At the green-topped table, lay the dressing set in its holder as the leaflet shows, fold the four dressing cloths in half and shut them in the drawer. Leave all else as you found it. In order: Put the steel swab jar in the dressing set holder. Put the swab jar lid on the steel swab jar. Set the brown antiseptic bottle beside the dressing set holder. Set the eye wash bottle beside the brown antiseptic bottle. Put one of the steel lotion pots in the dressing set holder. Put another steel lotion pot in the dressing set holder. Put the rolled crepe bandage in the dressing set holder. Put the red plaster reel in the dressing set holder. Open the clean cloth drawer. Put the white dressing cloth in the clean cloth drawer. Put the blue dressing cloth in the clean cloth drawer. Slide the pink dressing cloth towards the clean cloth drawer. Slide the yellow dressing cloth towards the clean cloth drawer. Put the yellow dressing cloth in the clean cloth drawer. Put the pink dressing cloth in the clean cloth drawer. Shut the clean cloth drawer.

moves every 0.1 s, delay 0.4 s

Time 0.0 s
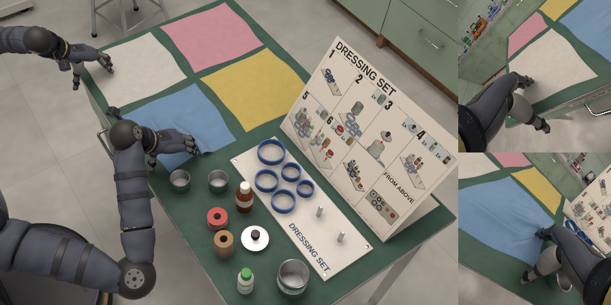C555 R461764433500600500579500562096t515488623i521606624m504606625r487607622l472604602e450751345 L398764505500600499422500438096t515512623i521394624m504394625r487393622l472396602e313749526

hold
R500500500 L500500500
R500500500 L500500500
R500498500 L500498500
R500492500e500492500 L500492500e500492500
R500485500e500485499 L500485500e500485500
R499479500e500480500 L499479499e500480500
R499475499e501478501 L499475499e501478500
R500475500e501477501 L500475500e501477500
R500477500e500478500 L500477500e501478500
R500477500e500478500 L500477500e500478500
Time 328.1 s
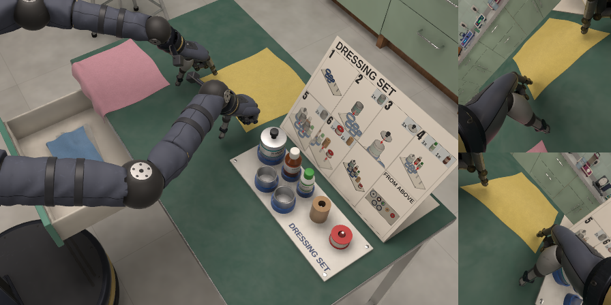C555 R506761459496600496572506569072t515488623i515606624m506544574r490540566l479539560e458698371 L476761503495600497410494457072t515512623i515394624m506456574r490460566l479461559e378693494

R500505500 L500505501
R500504500 L500503500
R500504500 L500503500
R500504500500500500500 L500503500i500501500
hold
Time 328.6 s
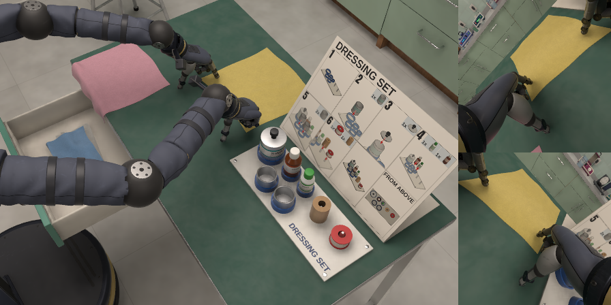C555 R507765459496600496572506569072t515488623i515606624m506544574r490540566l479539560e457700373 L477765503495600497410494457072t515512623i515394624m506456574r490460566l479461559e379697489

hold
hold
hold
Ri501500500 Li501502501
hold
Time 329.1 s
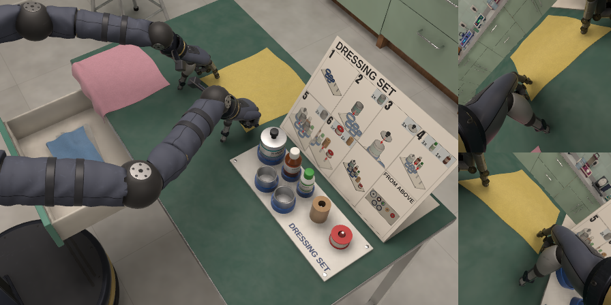C555 R507765459497600497572504569072t515488623i515606624m506544574r490540566l479539560e457700373 L477765503496600498410495457072t515512623i515393623m506456574r490460566l479461559e379697489

R500503499 L499502500i501503501
R499503498 L498502499
R497503497 L497502498
R495503496 L495501497i500505502
R493503495 L493501495i501508502
R491502495i501495502 L491501494i501510503
R490502494 L490501495i501511503
R490502494i500493502 L490502495i500510503
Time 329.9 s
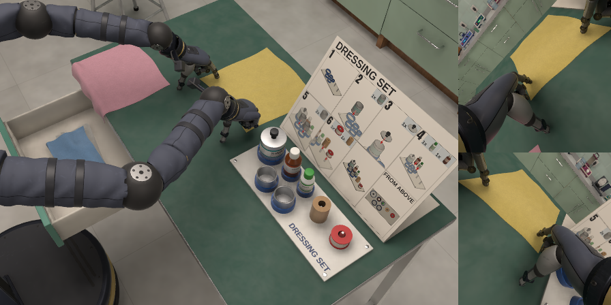C555 R507765459497600497572504569073t515488623i515608623m506544574r490540566l479539560e457700372 L477765503496600498410495457073t515512623i515392622m506456574r490460566l479461559e378697490

R491502493499499501500i500493502 L491502494i500511503
R491502493i500493502 L490502494i500512503
R491503494i500493502 L490502494i501512503
R491503494i500491503 L490503494
R490502493i500490503 L490503494
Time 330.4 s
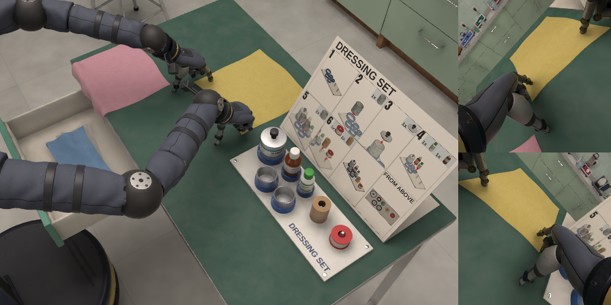C555 R502765456497600497572504569073t515488623i516608623m506544574r490540566l479539560e457701367 L473765500496600498410496457071t515512623i515396624m506456574r490460566l479461559e374697497

R490502493i501488503 L490503494
R491503493i501488503e501497492 L490503494e495496506
R491503493i501489503 L489503494
R491503493499499501500i500489503 L489503494
R491504493 L490503494
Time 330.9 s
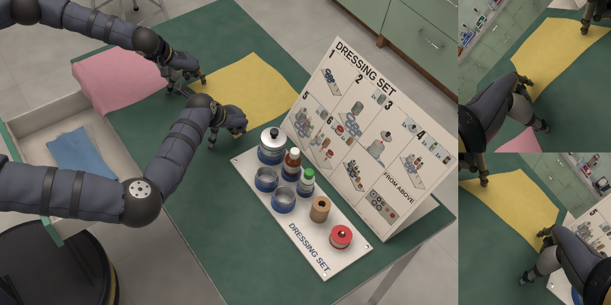C555 R498765453497600497572504569071t515488623i515604624m506544574r490540566l479539560e457701362 L468765497496600498410496457069t515512623i515400625m506456574r490460566l479461559e371696502

R490504493i500490502 L490503495
R490504493 L490503495
R490504493 L490503494
R490504493 L490503494
R490504492 L490503494
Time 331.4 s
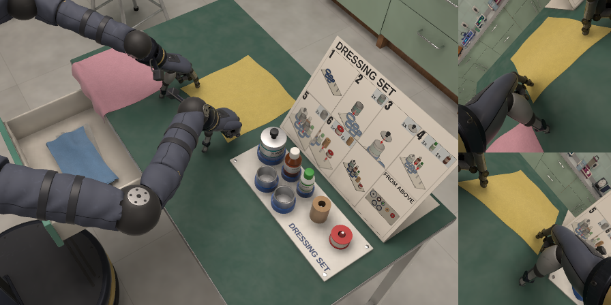C555 R494765450498600498571503570069t515488623i515601625m506544574r490540566l479539560e457700358 L464765494496600498410496457069t515512623i516400625m506456574r490460566l479461559e368695506

R491504492 L490503494
R490504493 L490503494
R490504493 L490503495
R490504492499499502500 L490503494
R490504492i501492502 L490503494i500508502
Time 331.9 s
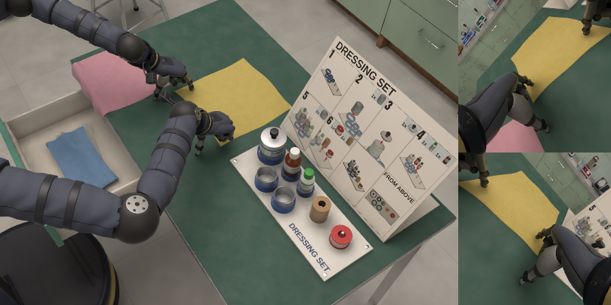C555 R490765447498600498571503570069t515488623i515599625m506544574r490540566l479539560e457700354 L460765491496600498410496457069t515512623i516401625m506456574r490460566l479461559e366695509

R490504493 L489503494
R490504493498500501500 L489503494
R490504493 L490503494e498496503
R490504493 L490503494i500508501e497498503
R490504493 L490503494e497499503
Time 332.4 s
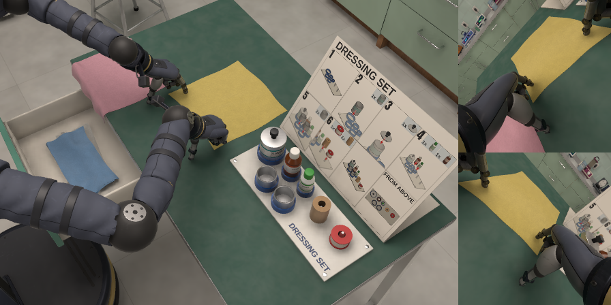C555 R485765444497600498570503571069t515488623i515600625m506544574r490540566l479539560e456700350 L455765488496600498410496457069t515512623i516400625m506456574r490460566l479461559e363695511

R490504492 L490503494
R490504492i501492502 L490503495
R490504493 L490503495
R490504493499499501500 L490503494
R490504492 L489503494i500507502
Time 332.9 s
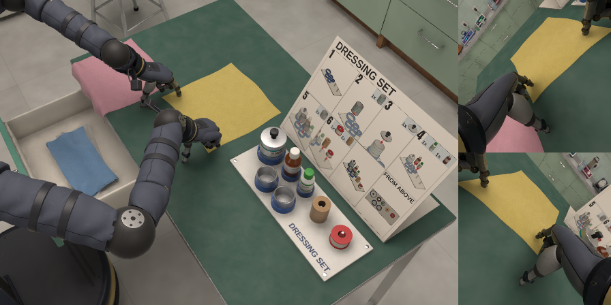C555 R481765441498600497570504571069t515488623i515600625m506544574r490540566l479539560e456700347 L451765485496600498410496457068t515512623i515401625m506456574r490460566l479461559e361694513

R490504492i500492501e500495496 L489503494
R490504493498500502500e500496496 L490503494
R490504493i500493501 L490503494
R490504493 L490503494
R490503492i501492502 L489503494
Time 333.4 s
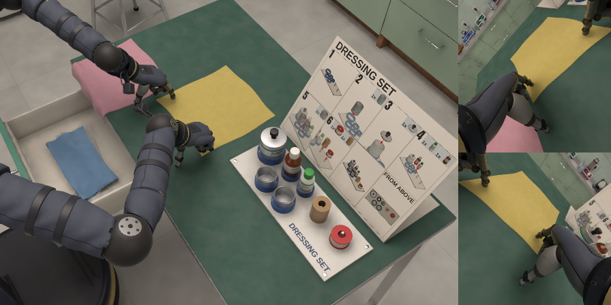C555 R477765438498600498570503571070t515488623i516601625m506544574r490540566l479539560e455700343 L446765483496600498410496457069t515512623i515400625m506456574r490460566l479461559e359694514

R490503492i501490502 L489503494
R490504493499499501500i500490502 L490503494
R490504493 L490503494i500507501
R490504493i500491502 L490503494500499501500i501507501
R490503493 L490503494
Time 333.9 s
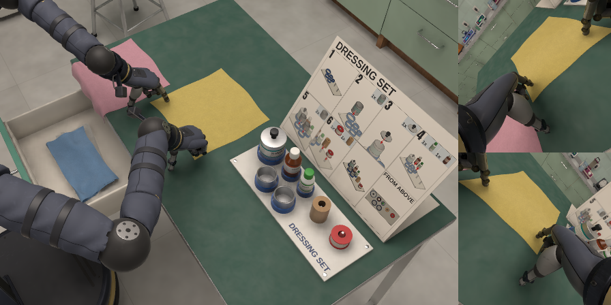C555 R472765435497600497570504572070t515488623i516601625m506544574r490540566l479539560e454699340 L442765480496600498410496457069t515512623i515400625m506456574r490460566l479461559e358694516

R490503492 L490503494
R490504492 L489503494
R490504493 L489502494i500507502e498498502
R490504493 L490502494i500508502
R490504492 L490503495
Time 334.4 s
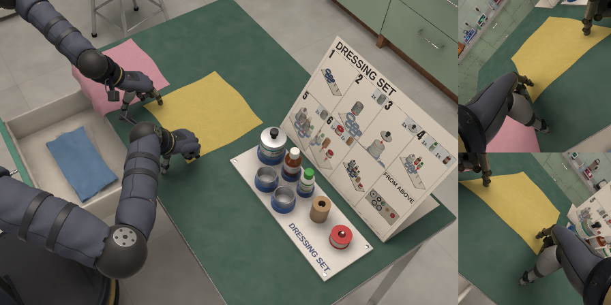C555 R468765432498600498569503572069t515488623i515599625m506544574r490540566l479539560e453698337 L438765477497600498410496457069t515512623i516401625m506456574r490460566l479461559e356695517

R490504492 L490503495
R490504492498499502500 L490503495
R490504493 L489503494
R489504493 L489503494
R489504492 L489503494i500507501
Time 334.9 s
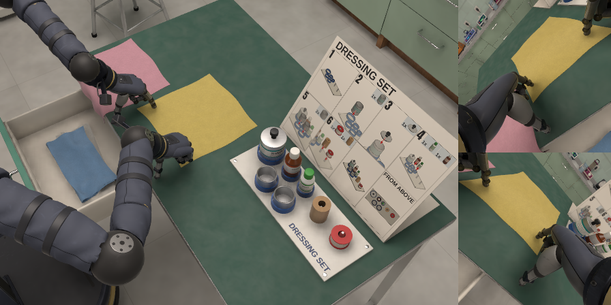C555 R463765429498600498569503572069t515488623i515600625m506544574r490540566l479539560e452698334 L434765474497600498410496457069t515512623i516401626m506456574r490460566l479461559e355695518

R490504492i501491502 L490503494
R490504492 L490503494
R490504492 L490503494
R490504492i501491502 L489502494
R490504492 L489502494i500508502e499499501
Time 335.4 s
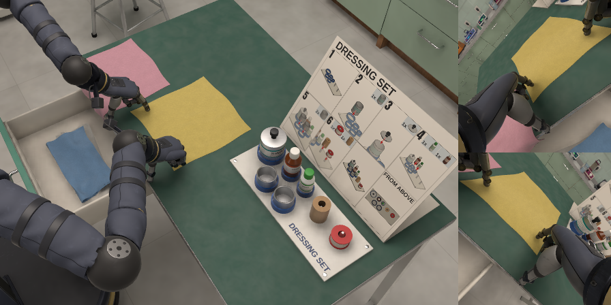C555 R459765427497600497568504573069t515488623i515600625m506544574r490540566l479539560e451698331 L429765471497600498410496457068t515512623i516401626m506456574r490460566l479461559e354696518

R489504492499499501500 L490502495e499499501
R489504492 L490503495e499500501
R489503493 L490503494
R490503493 L489503494
R490504493 L489503494i500508501
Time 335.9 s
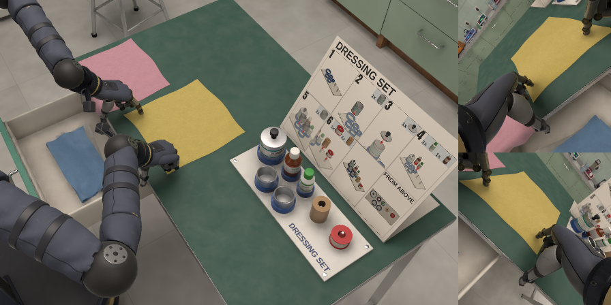C555 R455765423498600497568504573069t515488623i516601625m506544574r490540566l479539560e450698328 L425765468497600498410496457069t515512623i515401625m506456574r490460566l479461559e353696519

R491504493 L490503495i500507501
R491504493 L491503495
R493504494 L493503496
R495503496i500491502 L495502498
R496503497 L496502499i501508502
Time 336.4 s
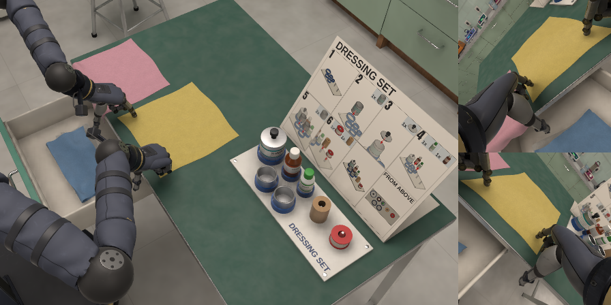C555 R451765421498600498568503574069t515488623i516600625m506544574r490540566l479539560e449698326 L420765465497600498410496457068t515512623i515402626m506456574r490460566l479461559e352697519

hold
hold
L498503499
hold
hold
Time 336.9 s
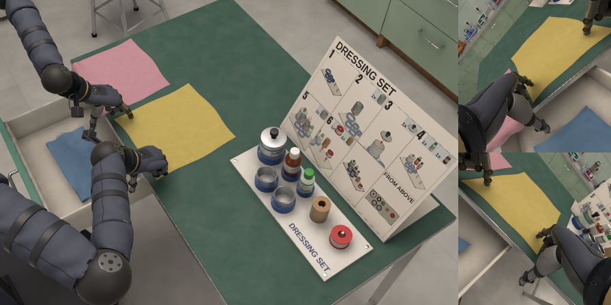C555 R449765419498600498568503574070t515488623i515601625m506544574r490540566l479539560e448698324 L418765464496600498410496457069t515512623i515401625m506456574r490460566l479461559e352697519

hold
hold
hold
Li500507501
hold
hold
hold
hold
hold
hold
hold
hold
Li501508502
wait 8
Li500507501
hold
hold
hold
Li501507502
hold
hold
hold
R497504497 L497503499
R496504496 L495503498
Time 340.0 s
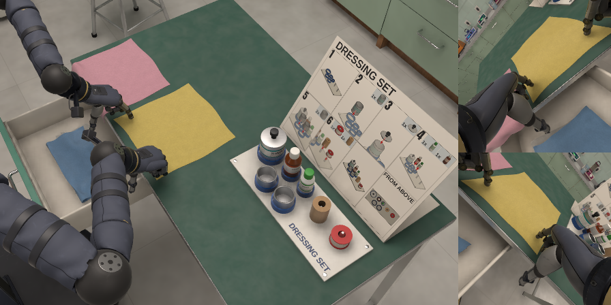C555 R448765419498600498568503574070t515488623i515601625m506544574r490540566l479539560e448698324 L418765464497600498410496457069t515512623i515401625m506456574r490460566l479461559e352697519

R494503495i501490502 L494503496i500506501
R492503494 L493503495
R491504493 L492503495
R491504493 L492503496
R491504494 L492503496
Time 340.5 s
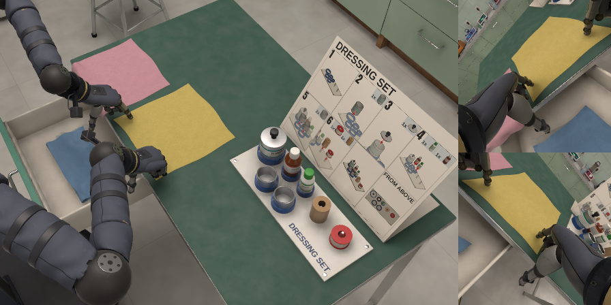C555 R448765419498600498568503574070t515488623i515601625m506544574r490540566l479539560e448698324 L418765464497600498410496456069t515512623i516401626m506456574r490460566l479461559e352697519

R492503494e500497499 L492502495
R491503494 L492502495
R491503494 L492503496
R492504493 L492503496
R492504493 L492502495i500508502
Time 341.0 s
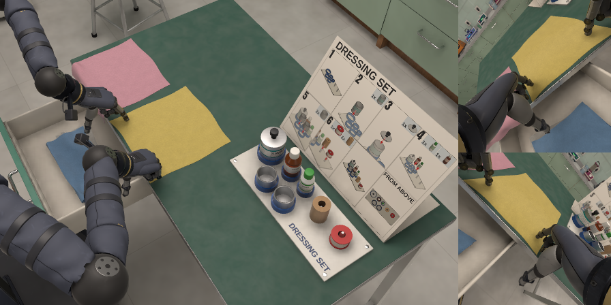C555 R444765417498600498568503574070t515488623i515601625m506544574r490540566l479539560e447697322 L415765462497600498410496457069t515512623i515400625m506456574r490460566l479461559e352698519

R491503493 L492502495e501499500
R491503494 L492502496e501498500
R492504494 L492502496
R492503494 L493502496
R492502494 L494501497
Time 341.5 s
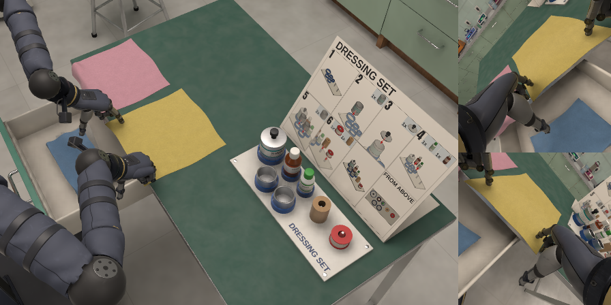C555 R441765414498600498568503574069t515488623i516600625m506544574r490540566l479539560e446696321 L412765459497600498410496457069t515512623i515400625m506456574r490460566l479461559e351699519

R494501495 L494500497
R496499497 L496498498i500506501
R498497498 L498496499i500504500
R500493500 L500493501i500501500
R503490502i500501500 L502490502i500490498
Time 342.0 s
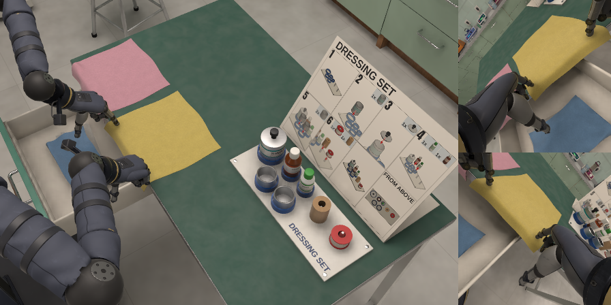C555 R438765412498600498568503574069t515488623i516599625m506544574r490540566l479539560e445696319 L409764458496600498410496457068t515512623i515402626m506456574r490460566l479461559e352699519

R505487503i499511498 L504488502i500488497
R506486504i499513497 L505487503
R506488504i499510497 L505488503i500495498
R505491503 L504491502
R502495501i500503499 L501496501i500499500
